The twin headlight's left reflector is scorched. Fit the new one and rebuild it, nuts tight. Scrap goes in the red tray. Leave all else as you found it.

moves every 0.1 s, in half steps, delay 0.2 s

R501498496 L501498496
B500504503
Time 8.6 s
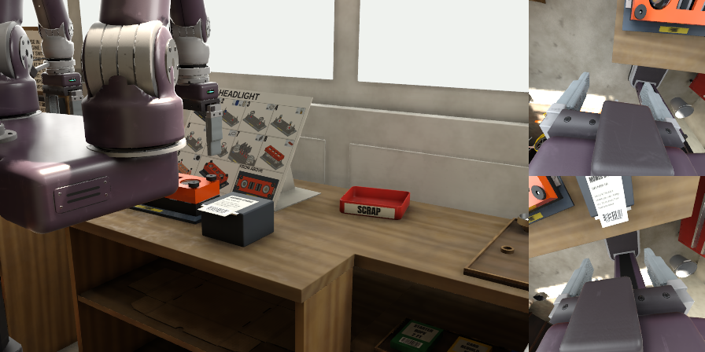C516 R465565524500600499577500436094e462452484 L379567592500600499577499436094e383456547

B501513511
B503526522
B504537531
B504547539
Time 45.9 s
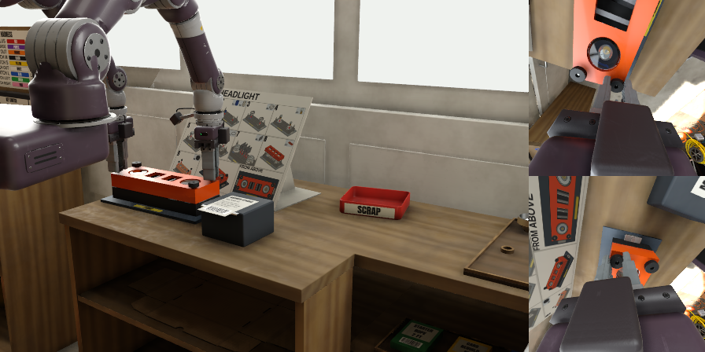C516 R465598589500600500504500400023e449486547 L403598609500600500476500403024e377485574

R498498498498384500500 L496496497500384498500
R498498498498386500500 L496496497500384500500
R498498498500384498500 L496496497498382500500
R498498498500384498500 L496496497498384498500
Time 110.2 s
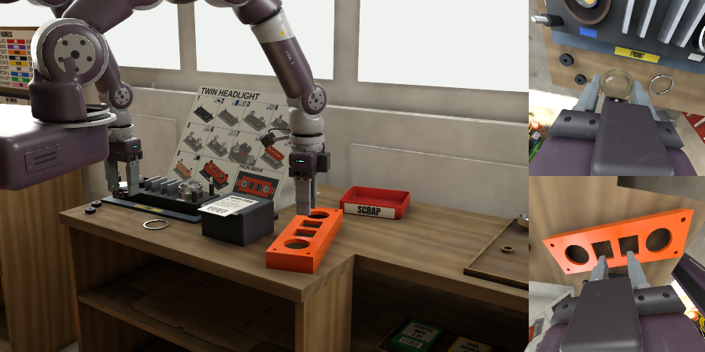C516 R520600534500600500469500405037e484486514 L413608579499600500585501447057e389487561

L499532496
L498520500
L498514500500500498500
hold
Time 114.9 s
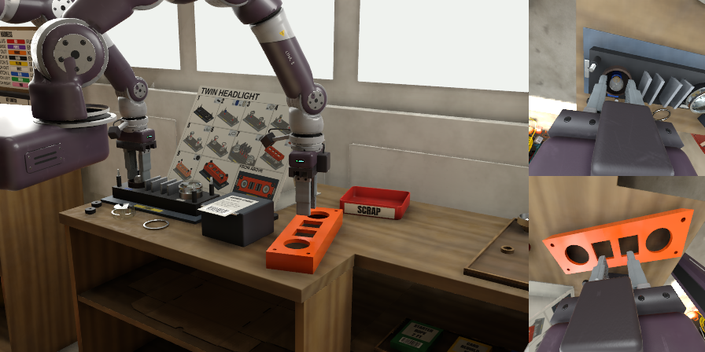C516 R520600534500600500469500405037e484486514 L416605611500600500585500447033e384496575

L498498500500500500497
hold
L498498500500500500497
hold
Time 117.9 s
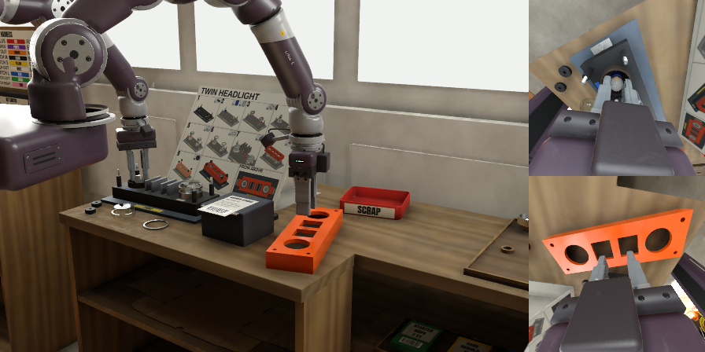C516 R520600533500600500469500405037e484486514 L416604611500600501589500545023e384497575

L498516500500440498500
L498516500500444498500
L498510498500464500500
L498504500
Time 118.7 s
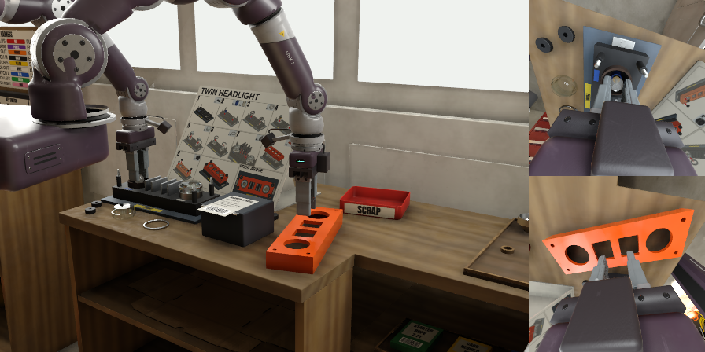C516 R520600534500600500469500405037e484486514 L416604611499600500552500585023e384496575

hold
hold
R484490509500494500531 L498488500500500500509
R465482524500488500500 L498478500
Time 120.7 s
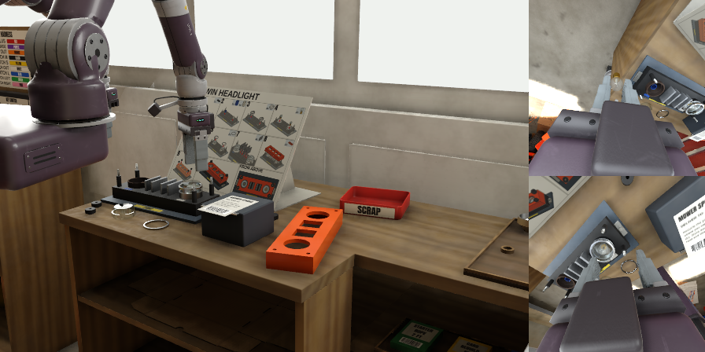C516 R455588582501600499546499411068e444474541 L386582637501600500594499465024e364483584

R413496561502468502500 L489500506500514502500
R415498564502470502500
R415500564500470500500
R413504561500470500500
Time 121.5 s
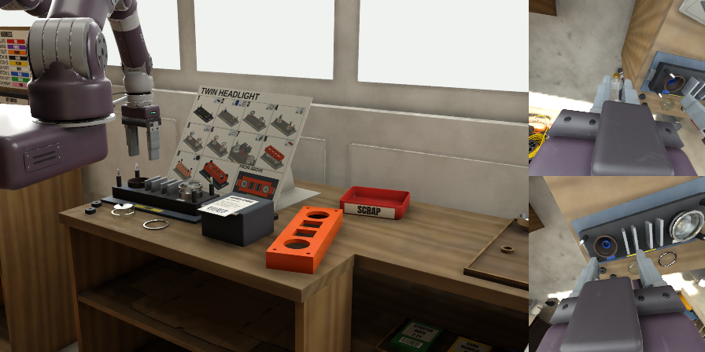C516 R417590609500600499581499442068e420489555 L381583641500600500585500447024e361485586

R496514501
hold
hold
hold
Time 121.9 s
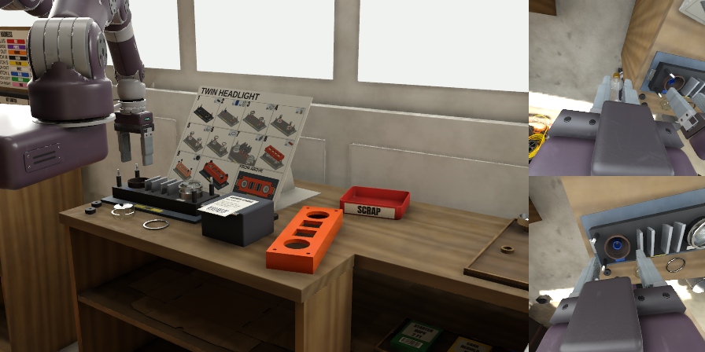C516 R415594611500600499584499446068e418493556 L382583641500600500585500447024e361485586

hold
R502498498
R504498499 L503496496
R505498497
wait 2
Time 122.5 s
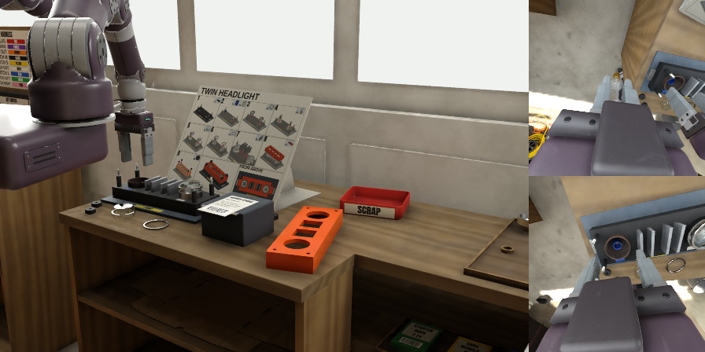C516 R415594611500600499584499445068e419493556 L382583641500600500585500447024e361485586

hold
R500512498 L495496481
R500528498 L487494461
R501538496502500500500 L477492437
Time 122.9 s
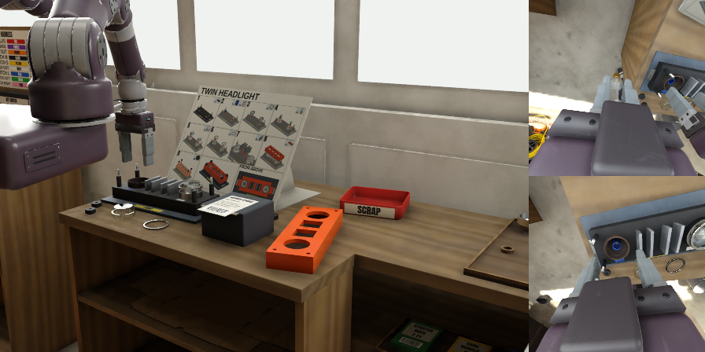C516 R416595611500600499584499445068e419494557 L381582639500600500585500447024e361484586

R501542494 L472490420500500500500
R501538494 L470488417
R501530496 L475490428
R502520498 L481494448
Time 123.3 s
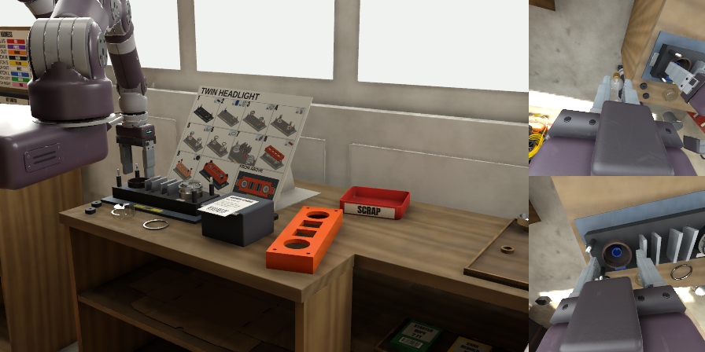C516 R416604611500600500584500445068e419500558 L376581624501600501585500447024e358473578

R502514498 L490496468
R500506500 L497496485
R500502498 L499498494
hold
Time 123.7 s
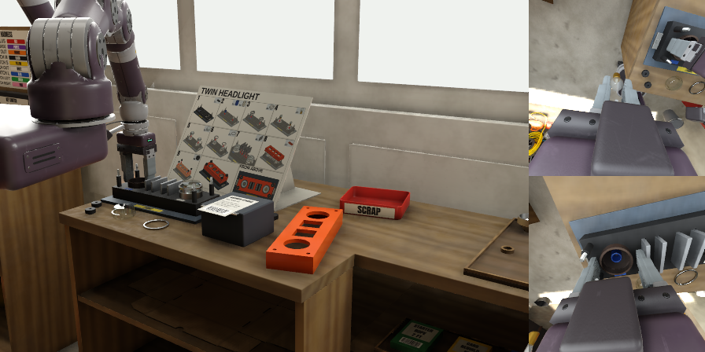C516 R416607611500600500584500445068e419504559 L373580617500600501585500447024e357469574

hold
R500498498500502500460
R500498498500502500460
R500498498500500500460
R501498496500500500490
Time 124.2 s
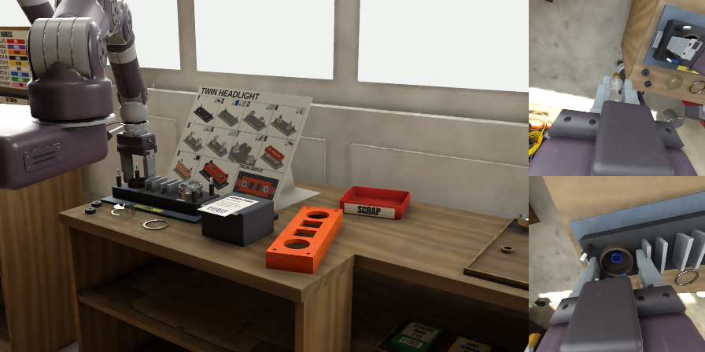C516 R416607611500600500583500445057e419504559 L373580617500600500585500447024e357469574

R501496496500500500490
R500490498500500500490
R500478498
R501462496
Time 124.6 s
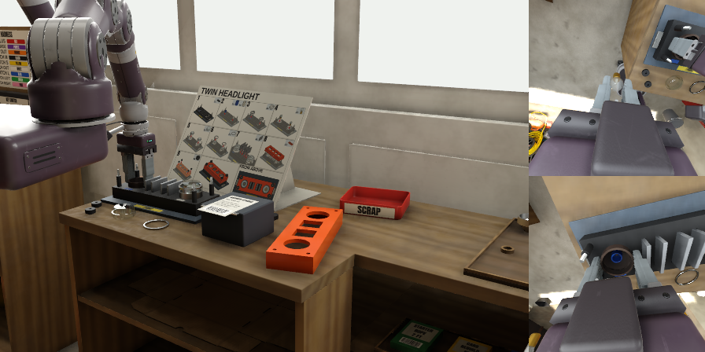C516 R416607611500600500583500445057e419503559 L373580617500600500585500447024e357469574

R501446496
R501434496
R501430494
R501436482
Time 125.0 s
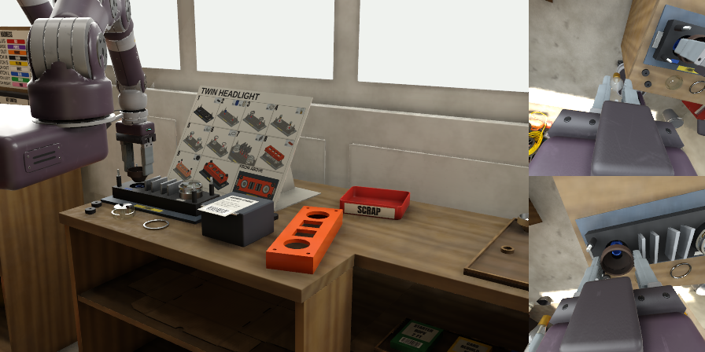C516 R416596611500600500583500445057e419494557 L373580617500600500585500447024e357469574

R502446466
R503456440
R505464418
R506472414
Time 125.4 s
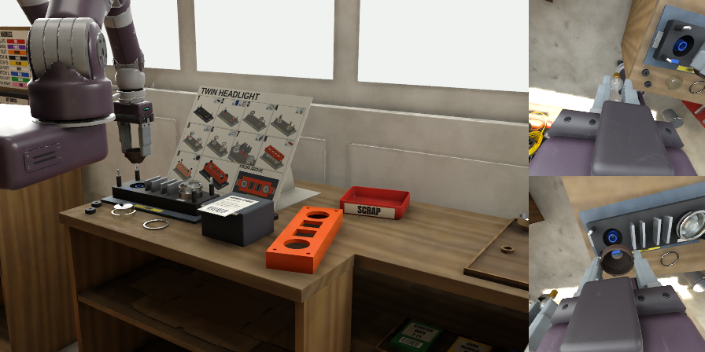C516 R416585604500600501583500445057e419481551 L373580617500600500585500447024e357469574

R504480423
R502488445
R502494466
R501498484
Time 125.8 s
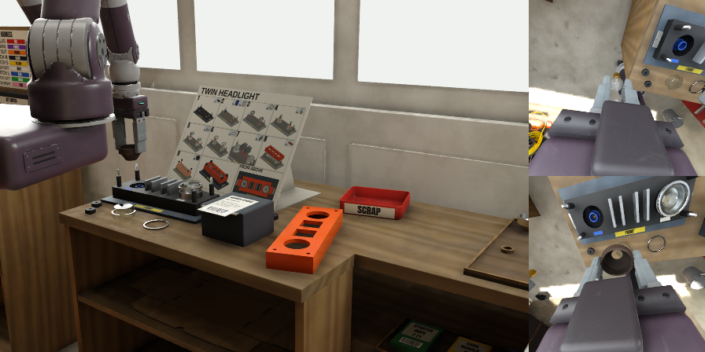C516 R417580588500600501583500445057e420470542 L373580617500600500585500447024e357469574

hold
hold
hold
B499497501
B497489503
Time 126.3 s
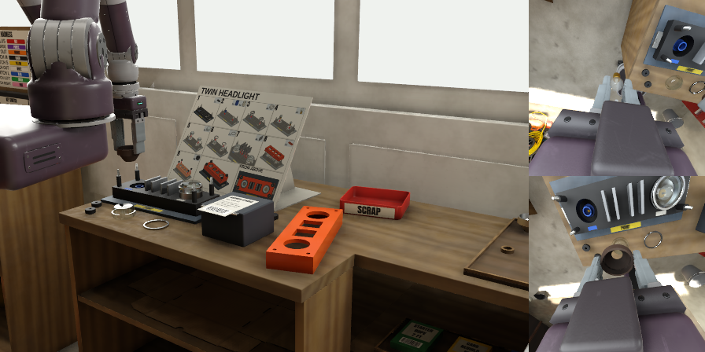C516 R417580586500600500583500445057e420469542 L373580617500600500585500447024e357469574

B493477505
B490466508
R510496492502500502500 B487456510
B485447512
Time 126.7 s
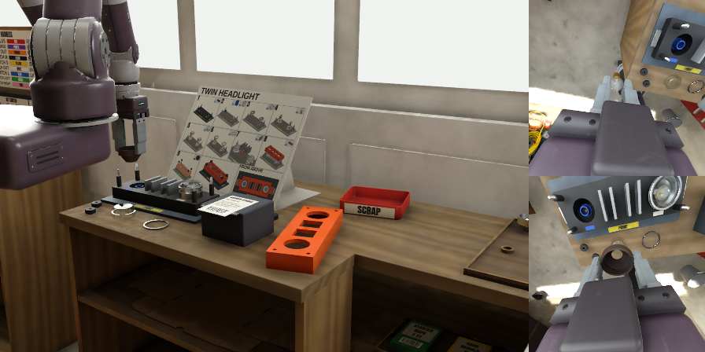C516 R420580583501600499584499446057e426469536 L376580613501600500585499448024e363469568

B484442513
B483439514
R498500500 B482438514
B483442514
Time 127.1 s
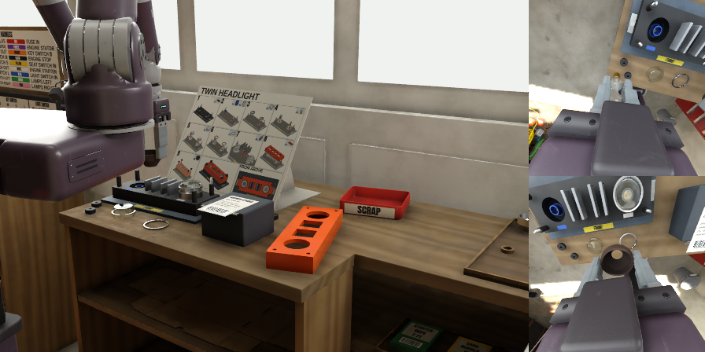C516 R437580569500600500586500449057e444469522 L391580597500600500587500451024e380469552

B484445513
B487453510
B489462508
B492473507
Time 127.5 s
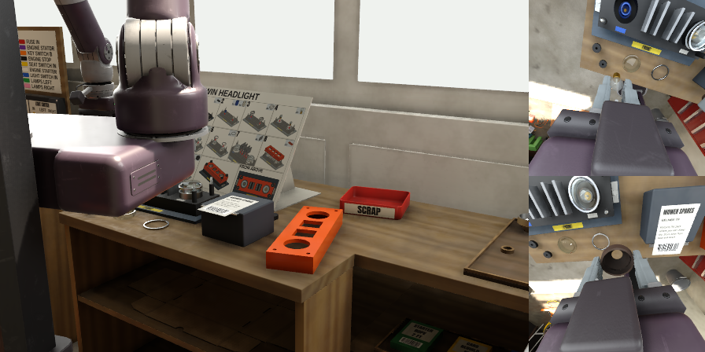C516 R454580555500600500588500452057e462469510 L407580581500600501589500455024e396469537

B496484504
B499493501
B499490502
B497479505
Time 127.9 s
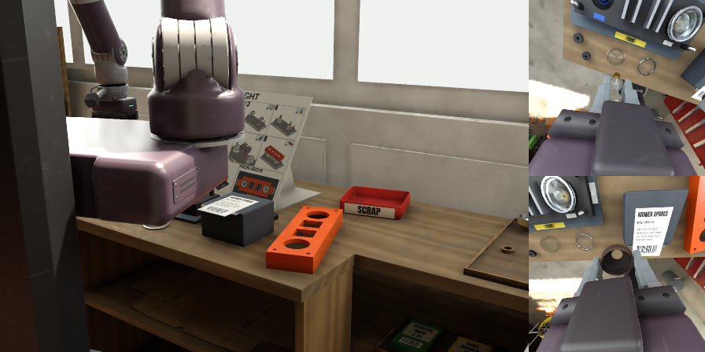C516 R461580550499600500589501454057e468469506 L414580575500600501590500456024e402469532

B496467507
B495457509
B495448511
B494441512
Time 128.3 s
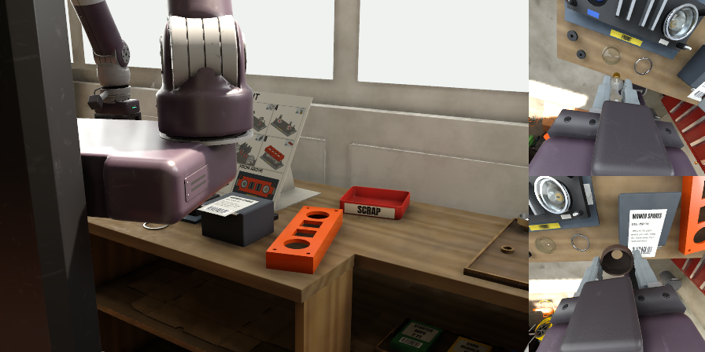C516 R466580548501600500589499455057e475469503 L418580573501600500590499457024e409469528

B494437513
B494436514
B494437514
B494440513
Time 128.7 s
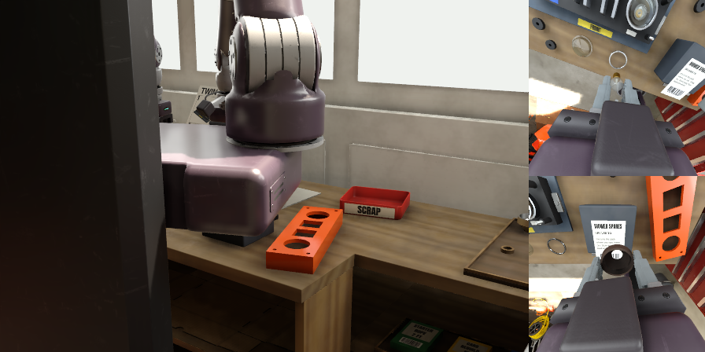C516 R489580538500600500591500459057e502469493 L441580561500600500592500461024e434469515

B494445511
B495453510
B496464508
B497474505
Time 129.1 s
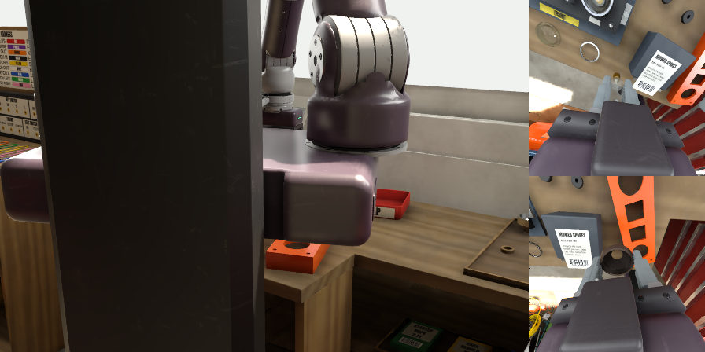C516 R510580530500600500593500462057e522469486 L460580551500600501593500464024e454469506

B498486503
hold
hold
hold
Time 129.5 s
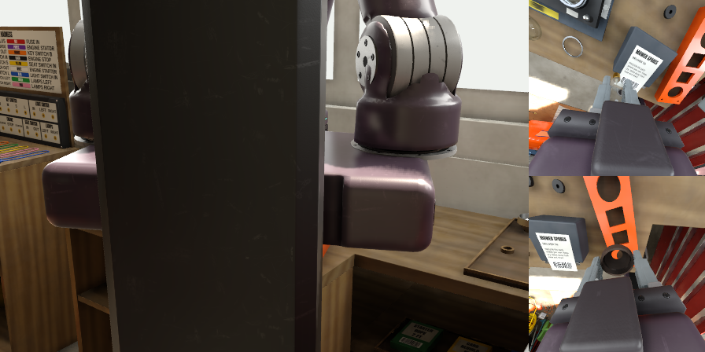C516 R517580527499600500593501463057e528469484 L468580548500600501594500466024e460469503

hold
hold
R518500513502500500500
R531504532506500499500
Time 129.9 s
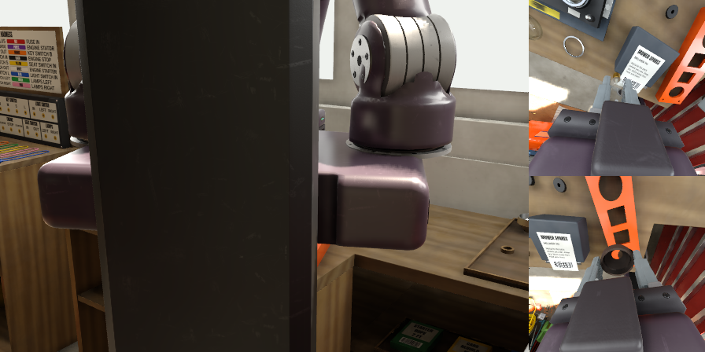C516 R516580528500600500593500463057e528469484 L466580548500600500594500466024e460469503

R547508553511500498500
R562510572513500498500
R571512580514502499500
R573514580515502497500
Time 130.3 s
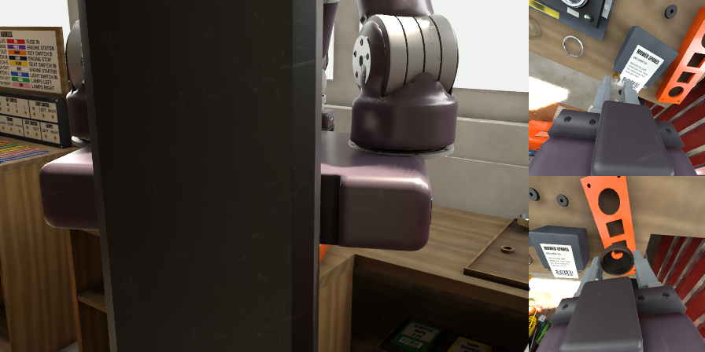C516 R524581537500600504593501464057e534473489 L467580548500600501594500466024e460469503

R571514580515500497500
R569516578515500497500
R569518578517500497500
R569520580516500499500
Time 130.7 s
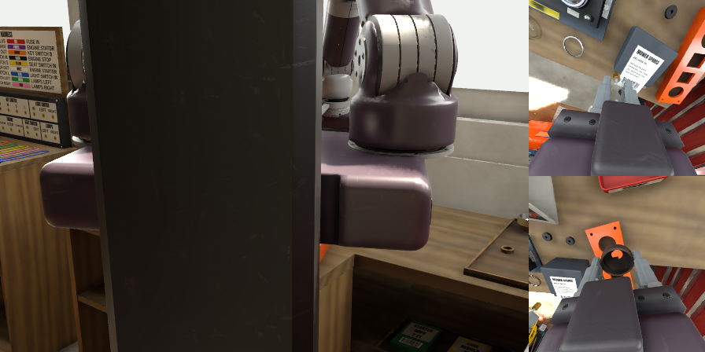C516 R539585555501599514593504463057e542483496 L467580548500600501594500466024e460469503

R569524580514502499500
R567528575515502497500
R559534568515500497500
R547538555514500499500
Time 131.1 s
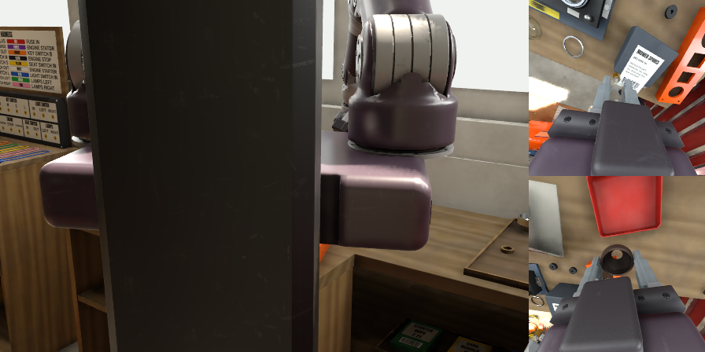C516 R553590572502597523593506463057e550497502 L467580548500600501594500466024e460469503

R529534532511500498500
R512524512
R502512502504500499500
R500502500
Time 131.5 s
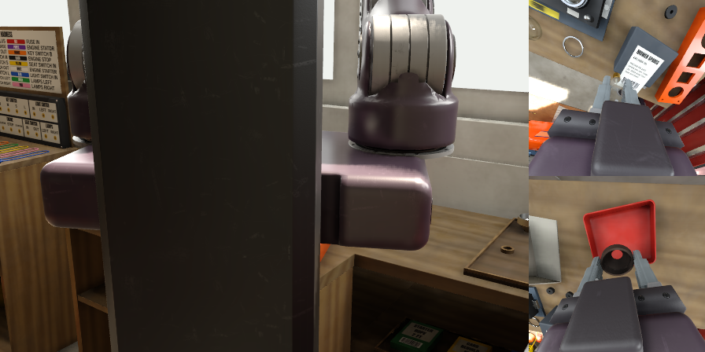C516 R562598582503595530593508464057e553510505 L467580548500600500594500466024e460469503

hold
hold
hold
hold
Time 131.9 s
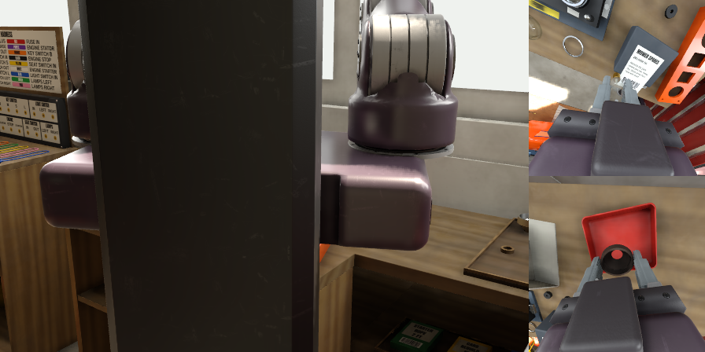C516 R562599583504595531593508464057e553510505 L467580548500600500594500466024e460469503

hold
R497498495
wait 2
R500496498
hold
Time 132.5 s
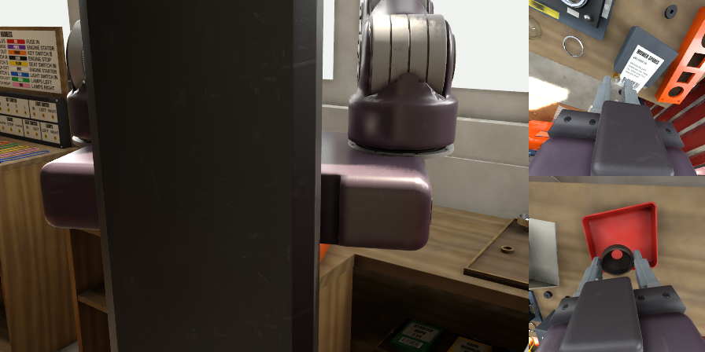C516 R562599583504595531593508464057e553510505 L467580548500600500594500466024e460469503

R502504498
R508516499
R510526500
R506534501
R500536498
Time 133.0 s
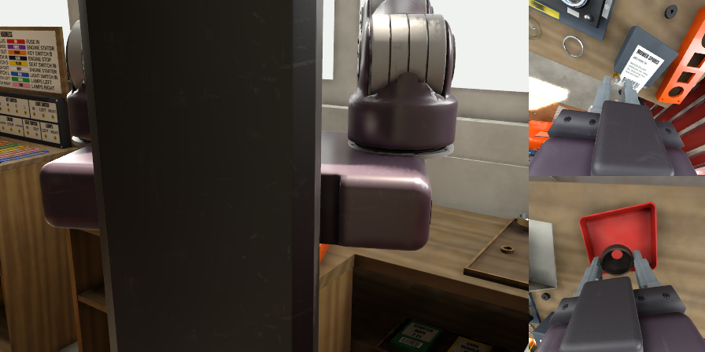C516 R563603583504595531593508464057e554514505 L467580548500600500594500466024e460469503

R498530498
R499522496
R501516496
R500508498
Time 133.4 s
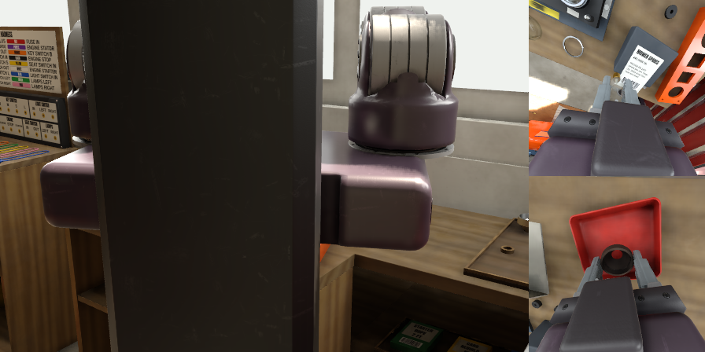C516 R563610583504595531593508464057e554522505 L467580548500600500594500466024e460469503

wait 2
R499500496
R499502496
R498506498
R500498498
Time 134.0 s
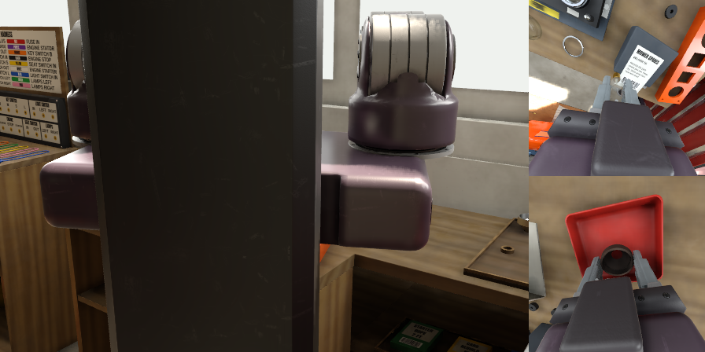C516 R563611583504595531593508464057e554523505 L467580548500600500594500466024e460469503

hold
hold
R499498496
hold
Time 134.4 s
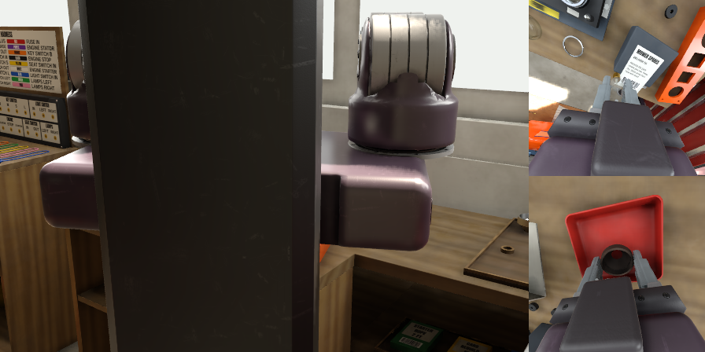C516 R563611584504595531593508464057e554524505 L467580548500600500594500466024e460469503

hold
R499498496500500500510
hold
hold
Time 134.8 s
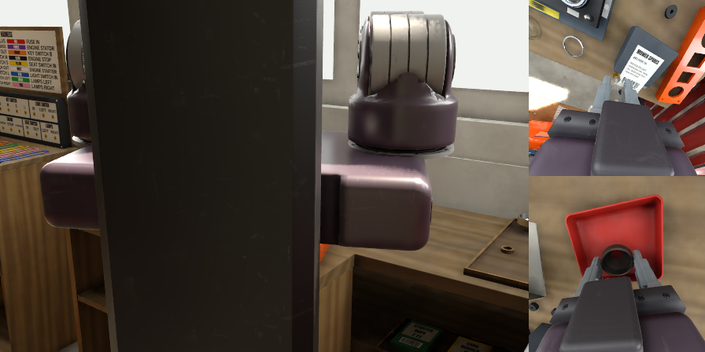C516 R563611584504595531593508464057e554523505 L467580548500600500594500466024e460469503

hold
R500494498
R500478498
R503464494498502500500
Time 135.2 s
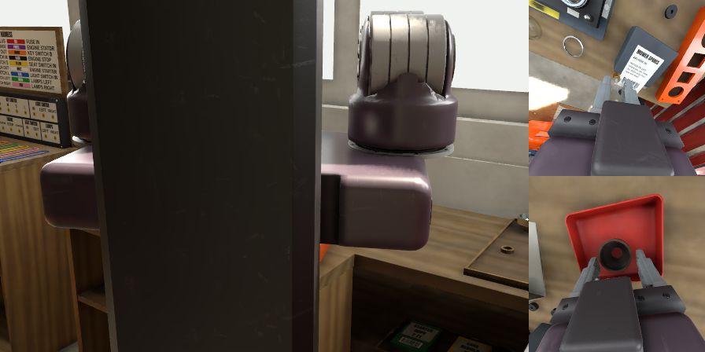C516 R563611583504595531593508464067e554523505 L467580548500600500594500466024e460469503

R520458479496504499500
R541458463494506501500
R561464446491510502500
R577470433491512502500
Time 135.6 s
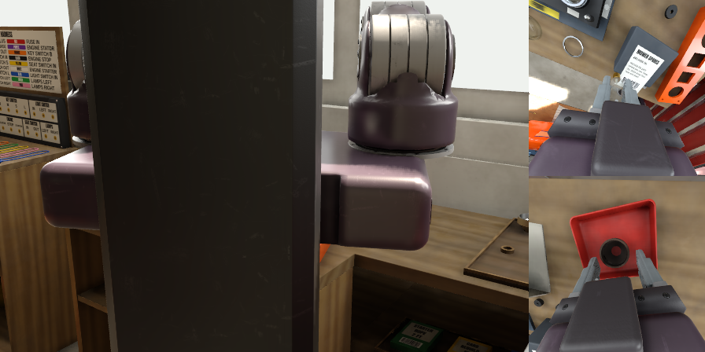C516 R566604581505595530592507462067e556512504 L467580548500600500594500466024e460469503

R582476430489512502500
R584480428489514502500
R584484428489514502500
R582486430489512502500
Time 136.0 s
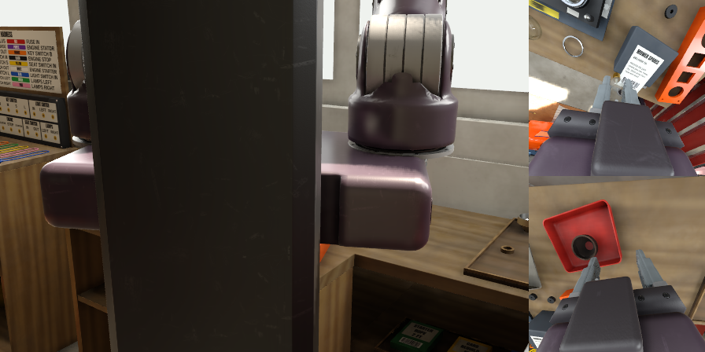C516 R582598568505597523588507454067e566500499 L467580548500600500594500466024e460469503

R582488430487512502500
R583490426487512502500
R584490428489512502500
R584492428489514504500
